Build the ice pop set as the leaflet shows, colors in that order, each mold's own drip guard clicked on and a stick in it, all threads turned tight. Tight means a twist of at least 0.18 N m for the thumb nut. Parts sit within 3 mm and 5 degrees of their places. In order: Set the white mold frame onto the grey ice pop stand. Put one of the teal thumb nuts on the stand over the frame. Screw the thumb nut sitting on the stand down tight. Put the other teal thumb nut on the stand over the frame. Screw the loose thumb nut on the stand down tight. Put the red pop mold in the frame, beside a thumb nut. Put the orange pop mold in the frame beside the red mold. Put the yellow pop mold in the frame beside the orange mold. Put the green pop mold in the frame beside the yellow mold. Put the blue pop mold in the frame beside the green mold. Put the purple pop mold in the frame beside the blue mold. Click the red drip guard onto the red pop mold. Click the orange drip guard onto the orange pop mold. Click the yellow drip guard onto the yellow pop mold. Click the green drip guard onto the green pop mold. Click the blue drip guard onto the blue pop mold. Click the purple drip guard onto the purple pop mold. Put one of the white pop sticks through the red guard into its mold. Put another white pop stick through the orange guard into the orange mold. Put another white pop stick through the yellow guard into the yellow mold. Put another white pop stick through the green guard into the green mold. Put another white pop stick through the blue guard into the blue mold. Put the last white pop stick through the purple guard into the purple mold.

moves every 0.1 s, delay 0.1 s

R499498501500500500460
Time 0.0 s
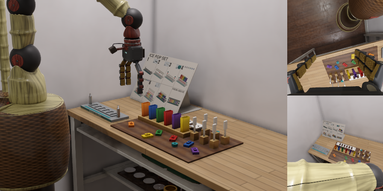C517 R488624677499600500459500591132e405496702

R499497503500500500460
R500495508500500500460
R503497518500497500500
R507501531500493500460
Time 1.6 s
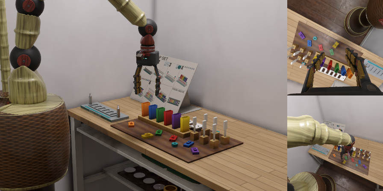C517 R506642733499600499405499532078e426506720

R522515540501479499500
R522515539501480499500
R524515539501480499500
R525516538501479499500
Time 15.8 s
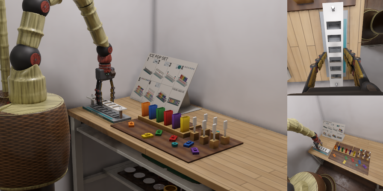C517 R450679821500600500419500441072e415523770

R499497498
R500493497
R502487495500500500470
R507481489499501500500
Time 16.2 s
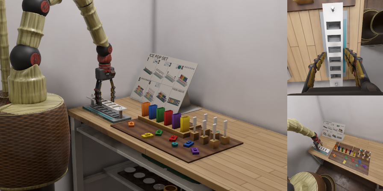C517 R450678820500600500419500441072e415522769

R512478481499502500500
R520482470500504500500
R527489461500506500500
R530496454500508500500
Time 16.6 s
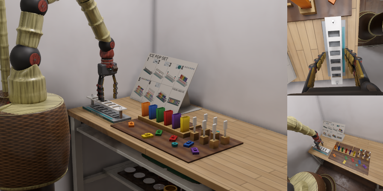C517 R456671811500600500417500444064e417517760

R532499453500509500500
R532501452499509500500
R533502452499510499500
R533503452499510499500
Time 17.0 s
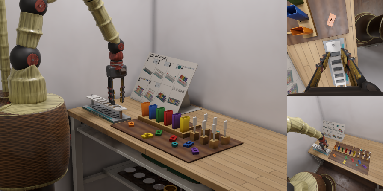C517 R469671793499600501411499455042e424516751

R533503452499510499500
R533503452499509499500
R533502452499509499500
R533502452499509499500
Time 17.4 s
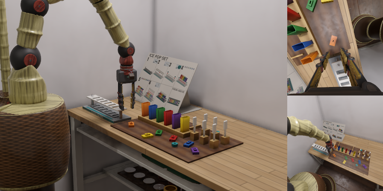C517 R482673774499600501406500467042e431517742

R534502452499509499500
R534503452499510499500
R533503452499510500500
R533503452499509499500
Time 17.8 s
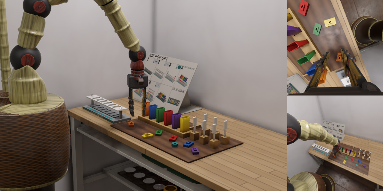C517 R496674755499600500402500480042e439520732

R533503451499509499500
R533502451499509499500
R534502452500510499500
R533503453499510499500
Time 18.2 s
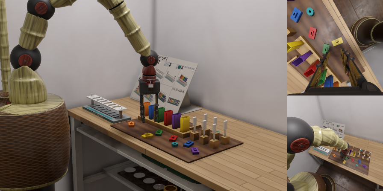C517 R509676735499600501400499493042e447524722

R533503453499509500500
R532503454499509500500
R531504455499509499500
R527505460499507499500
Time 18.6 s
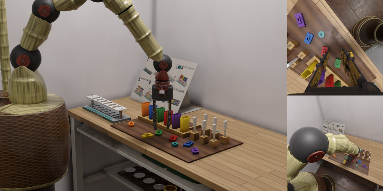C517 R523678716499600501400499506042e454530712

R524505465499505499500
R519506473499503499500
R514506480
R508505488
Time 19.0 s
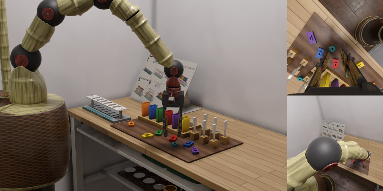C517 R532681703499600501401499513042e460536706

R503503494
R500502498
hold
hold
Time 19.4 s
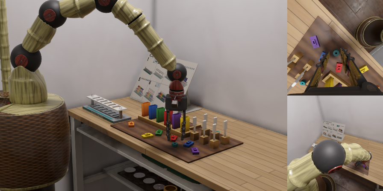C517 R534682700500600500401500512042e461537705

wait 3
R498498501
R498498502
hold
R499498501
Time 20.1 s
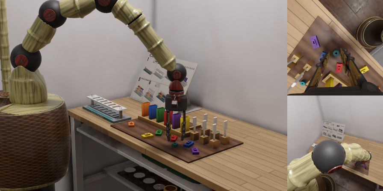C517 R534683701500600500401500512042e461537705

hold
hold
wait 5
R498502502500505500497
R496507504500510500500
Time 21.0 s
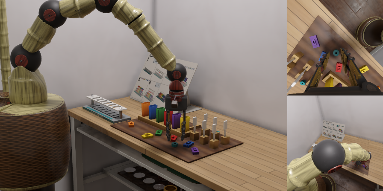C517 R534683701500600500401500513042e461537706

R496513505500512500497
R497515504500510499497
R498513502
R498508501500502500500
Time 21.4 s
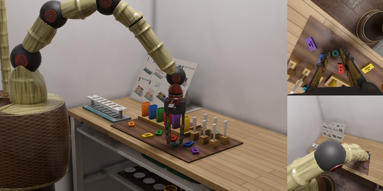C517 R533688702500600500404500527039e463541706

R499503500
R499500501
R499499501
R498498501500500499479
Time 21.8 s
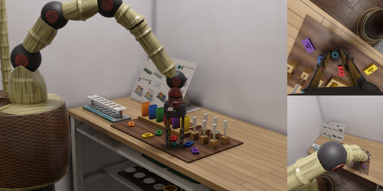C517 R533690702500600500404500528039e463542706

R499498500
R499498500
hold
hold
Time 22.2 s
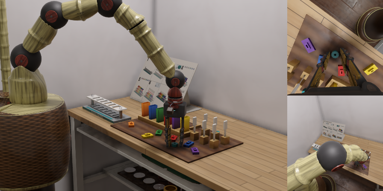C517 R533690702500600500404500528039e463542706

hold
hold
hold
hold
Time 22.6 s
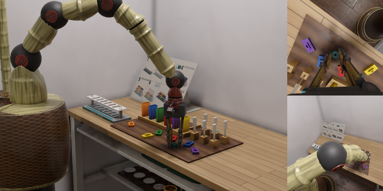C517 R533690702500600500404500528026e463542706

hold
R499497500500500500490
R498493501
R496487503
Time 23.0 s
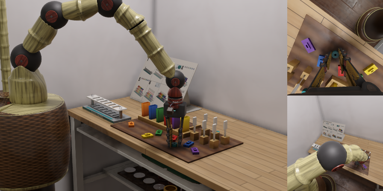C517 R533690702500600500404500528026e463541706

R489481510
R481478519500501500500
R473480529500503500500
R467483535500505501500
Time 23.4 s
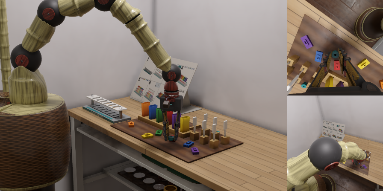C517 R527682709501600500405501530025e457533710

R463488538500505501500
R462490540500506501500
R460492541501506501500
R460492542501506501500
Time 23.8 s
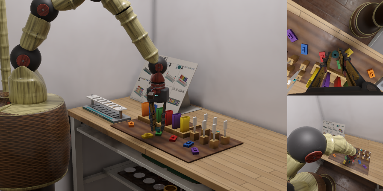C517 R512679725501600499407501538025e448525719

R459493542501506501500
R460493542500507500500
R460493542501507500500
R460493543501506501500
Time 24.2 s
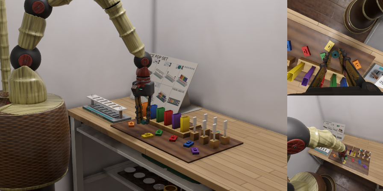C517 R496676742501600499411501546025e438519728

R462492544501506501500
R463493545501506501500
R463493545501507501500
R464493545501507501500
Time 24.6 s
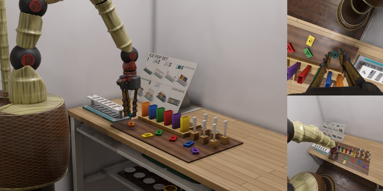C517 R481674760501600499416501554025e429516737

R465492546501507501500
R466493547501506501500
R467493547501506501500
R468493547502506501500
